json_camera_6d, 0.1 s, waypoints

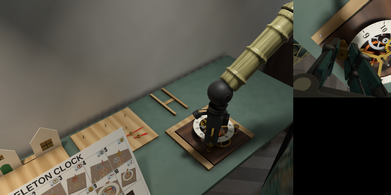R 260 160 1066, 3 77 64, 33 -61 72, 21. Base. Camera 918, -3 -77 -64
{"arm": {"position": [0.260, 0.160, 1.066], "rotation": [-0.944, -0.191, 0.269, 0.328, -0.610, 0.721], "gripper": 0.021}, "base": [0.000, 0.000, 0.000]}

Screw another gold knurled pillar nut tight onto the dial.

{"arm": {"position": [0.260, 0.161, 1.070], "rotation": [-0.961, -0.157, 0.229, 0.276, -0.619, 0.735], "gripper": 0.013}, "base": [0.000, 0.000, 0.001]}
